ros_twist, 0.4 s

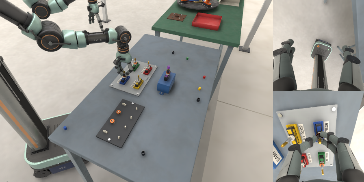R 574 -184 885, -1 0 -100, -68 74 0, 7, tips 0 -12 146, 12 12 146, -12 12 146. L 509 259 994, 0 0 -100, 31 -95 0, 126, tips 0 75 145, 12 -74 147, -12 -74 147. Base. Camera 382 -944 1512, 23 67 -70, 94 -33 0

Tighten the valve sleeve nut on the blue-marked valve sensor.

right_twist: {linear: {x: 0.000, y: -0.001, z: 0.000}, angular: {x: 0.01, y: 0.00, z: -0.06}}
right_gripper: {position: 0.004}
right_thumb: {thumb_x: 0.000, thumb_y: -0.008, thumb_z: 0.001}
right_index: {index_x: 0.000, index_y: -0.012, index_z: 0.002}
right_middle: {middle_x: 0.000, middle_y: 0.008, middle_z: 0.000}
left_twist: {linear: {x: 0.000, y: 0.000, z: 0.000}, angular: {x: 0.00, y: 0.00, z: 0.00}}
left_gripper: {position: 0.126}
left_thumb: {thumb_x: 0.000, thumb_y: 0.000, thumb_z: 0.000}
left_index: {index_x: 0.000, index_y: 0.000, index_z: 0.000}
left_middle: {middle_x: 0.000, middle_y: 0.000, middle_z: 0.000}
cmd_vel: {linear: {x: 0.000, y: 0.000}, angular: {z: 0.000}}
